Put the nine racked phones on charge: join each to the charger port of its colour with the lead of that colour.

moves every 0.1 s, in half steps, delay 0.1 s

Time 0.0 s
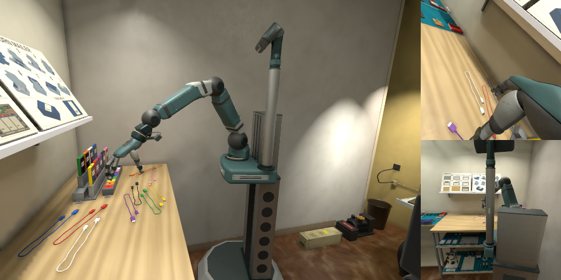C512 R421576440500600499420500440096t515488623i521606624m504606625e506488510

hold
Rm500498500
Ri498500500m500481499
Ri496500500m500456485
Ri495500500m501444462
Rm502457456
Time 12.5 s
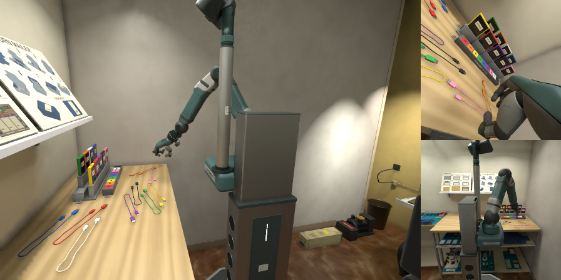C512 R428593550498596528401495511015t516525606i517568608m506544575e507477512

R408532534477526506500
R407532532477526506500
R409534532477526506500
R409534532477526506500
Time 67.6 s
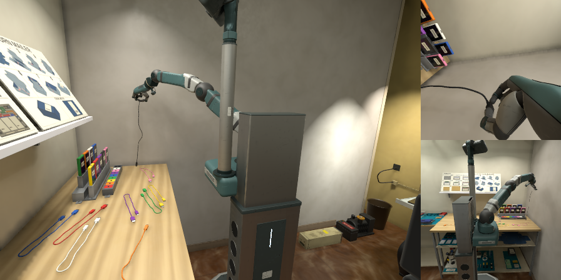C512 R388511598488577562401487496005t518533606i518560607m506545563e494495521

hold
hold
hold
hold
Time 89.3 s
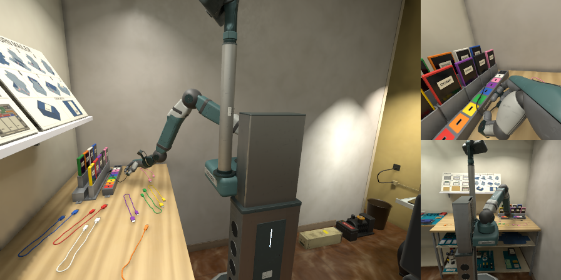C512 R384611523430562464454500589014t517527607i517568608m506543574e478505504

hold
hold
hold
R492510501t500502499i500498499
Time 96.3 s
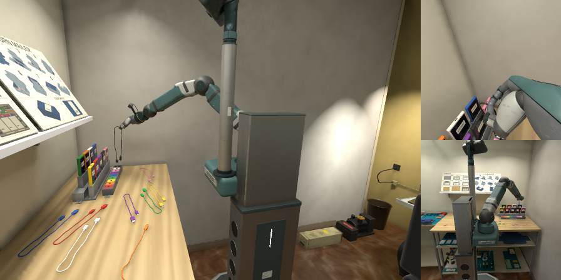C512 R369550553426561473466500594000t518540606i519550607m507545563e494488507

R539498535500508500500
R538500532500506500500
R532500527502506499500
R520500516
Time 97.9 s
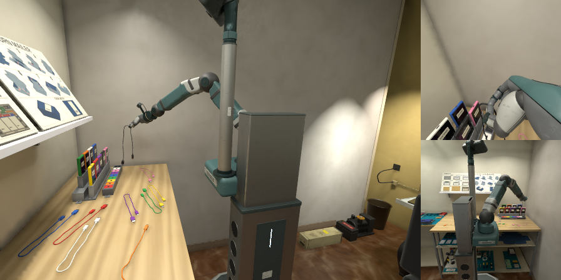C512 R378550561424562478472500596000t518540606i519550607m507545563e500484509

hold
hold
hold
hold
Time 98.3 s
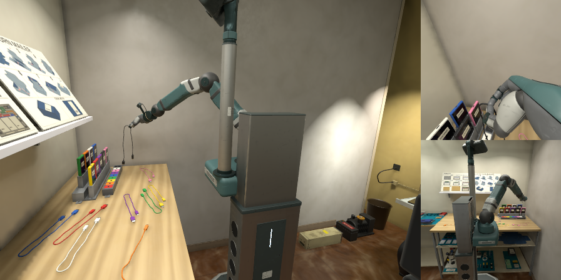C512 R378550561424562478472500596000t518540606i519550607m507545563e500484509

hold
hold
hold
hold
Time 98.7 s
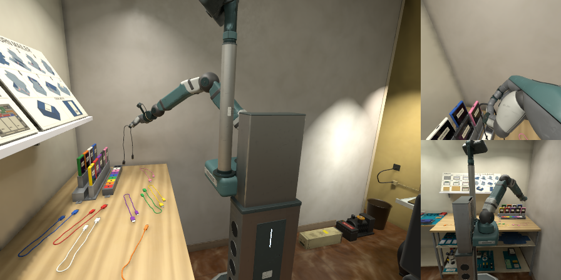C512 R378550561424562478472500596000t518540606i519550607m507545563e500484509

hold
hold
hold
R509518508500502500500
R518538515500504500500
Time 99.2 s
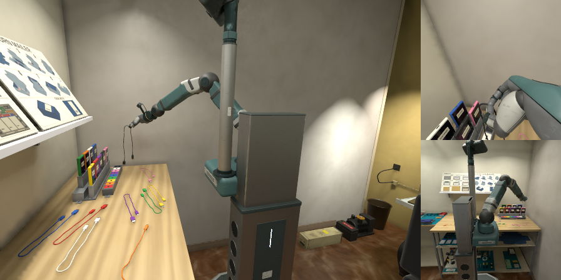C512 R378550561424562478472500596000t518540606i519550607m507545563e500484509

R522550520498504501500
R525556519498504501500
R525556504500502500500
R523552486
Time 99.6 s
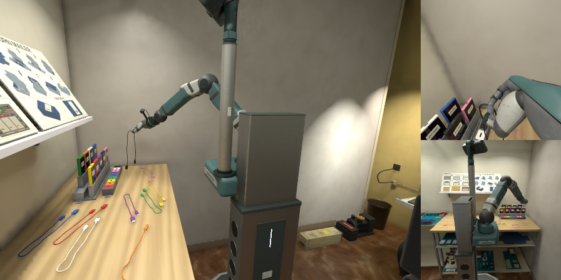C512 R383561565424561480475500597000t518540606i519550607m507545563e498486512

R520552466500496500500
R518554452500494500500
R517556444500494500500
R518556441500492500500
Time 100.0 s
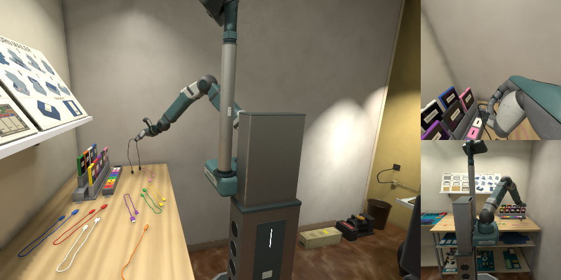C512 R387573557424561478472500596000t518540606i519550607m507545563e497486510

R517558437500492500500
R516558435500492500500
R516556434500492500500
R517556431499490498500
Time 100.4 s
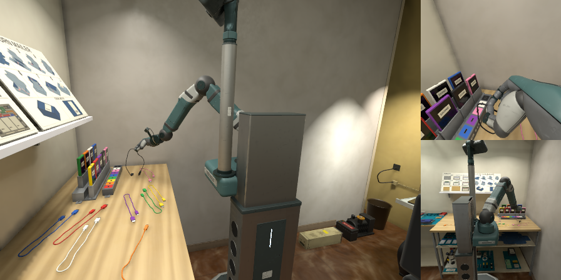C512 R391584546425561474467500595000t518540606i519550607m507545563e494488508

R516558434499490498500
R516558435501490497500
R515560438503488495500
R514560442505486490500
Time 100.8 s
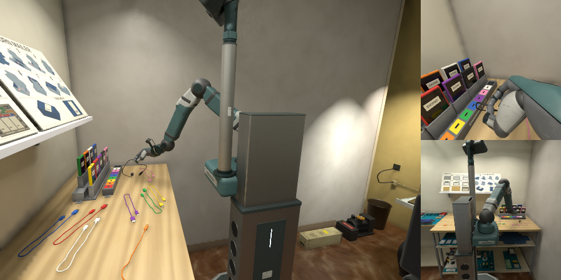C512 R395596531428562469460500592000t518540606i519550607m507545563e489491506

R514562447506484487500
R513562451508484485500
R511560452509484484500
R513558456508484485500
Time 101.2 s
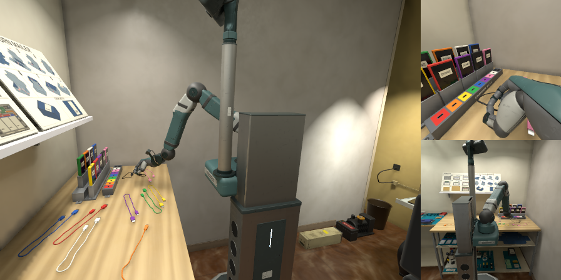C512 R398610520437570465451499587000t518540606i519550607m507545563e484497503

R510548461504488488500
R508536468502492493500
R506530475501494497500
R505524477502496499500
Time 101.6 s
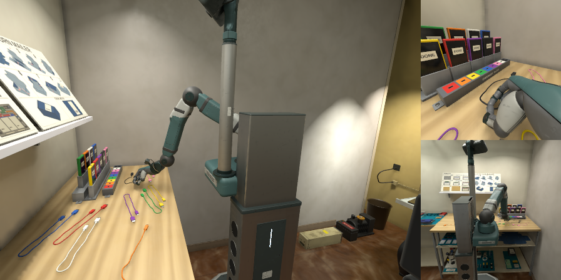C512 R401622511447576462442501582000t518540606i519550607m507545563e479502501

R504514486
R503504495500500500500
R500500500500500500500
hold
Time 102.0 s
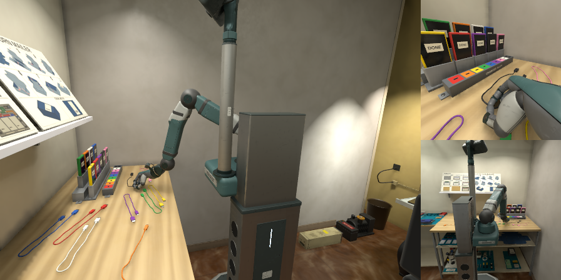C512 R402624509448576462441500581000t518540606i519550607m507545563e478504500

hold
R500498500
hold
hold
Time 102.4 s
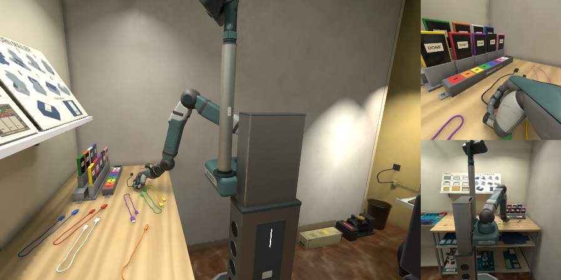C512 R402624509448577462441500581000t518540606i519550607m507545563e478504500

hold
Rt501505497i501496496m500500502
Rt500496500i499507499m500498507
Rt500489501i498515500m499499510
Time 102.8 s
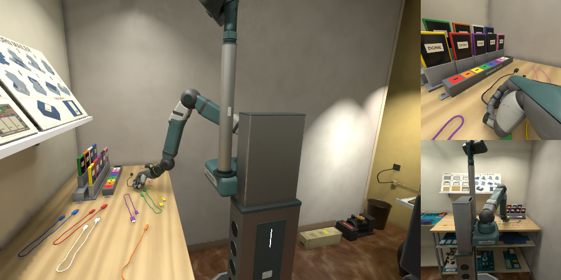C512 R402624509448577462441500581000t518540606i519550607m507545563e478504500

Rt500487502i498516501m499499508
Rm500500505
Rt500496500i500504501m500500502
Rm500500502
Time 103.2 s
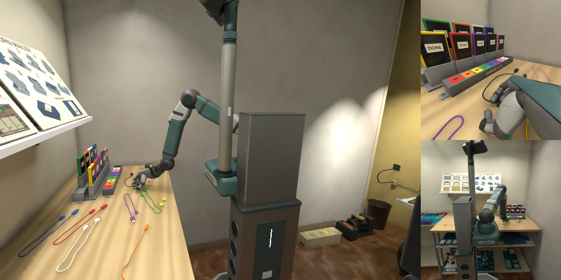C512 R402624509448577462441500581012t518528607i517566608m506543573e478504500

R503496501t500498499i500502500
R510478505500502500500
R517456513500504500500
R520440521500504500500
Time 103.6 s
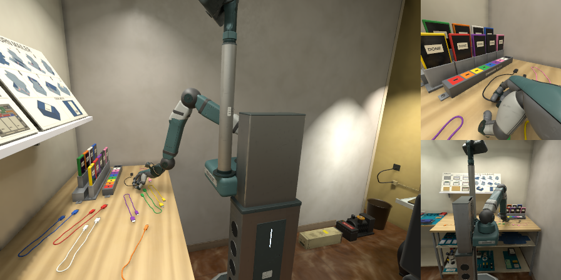C512 R403621509448576462442500581014t518526606i518568608m506543574e481499500

R515436527500506500500
R506446525
R498456526502504499500
R493464530506500498500
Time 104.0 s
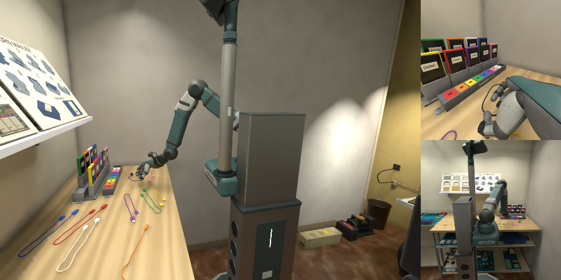C512 R405610514446576464444500583015t518526606i518568608m506543574e487492501

R486468534513494496500
R480478541524486490500
R475486546535478484500
R473494547540472482500
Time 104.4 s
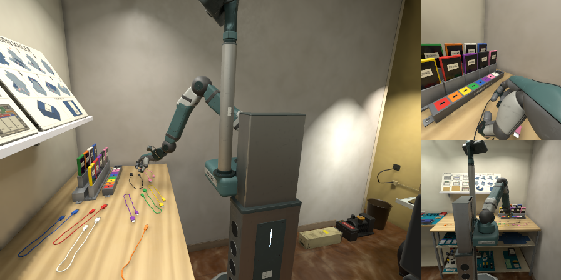C512 R402603523453584472439492579015t518526606i518568608m506543574e491489503

R473498545540468482500
R475500544540468482500
R475500546540468482500
R478500547540466482500
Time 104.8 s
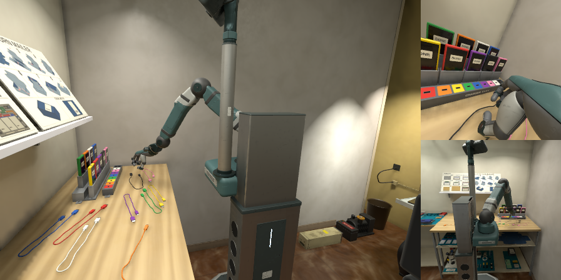C512 R397603533470595490421481558015t518526606i518568608m506543574e489492506

R480502547540466480500
R480502547540466480500
R480502547540466480500
R482502548538466481500
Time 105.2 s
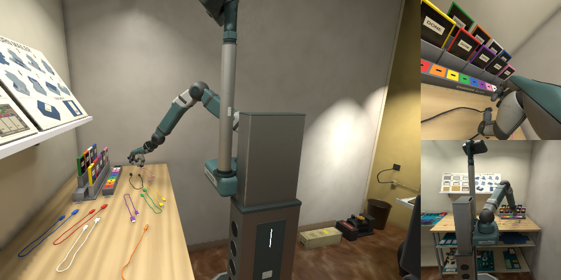C512 R393604544484598513406481529015t518526606i518568608m506543574e487496509

R482504548538466481500
R483504550538464481500
R486504547536466482500
R491502541530470484500
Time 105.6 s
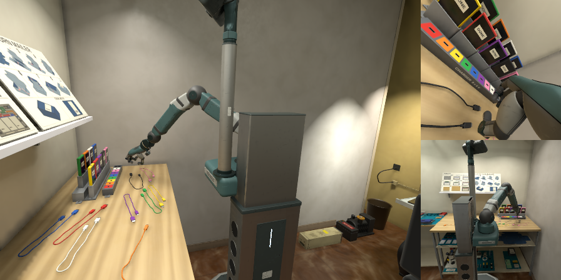C512 R389604556491592537400491500015t518526606i518568608m506543574e484501513

R492502534523478488500
R496500520515488493500
hold
hold
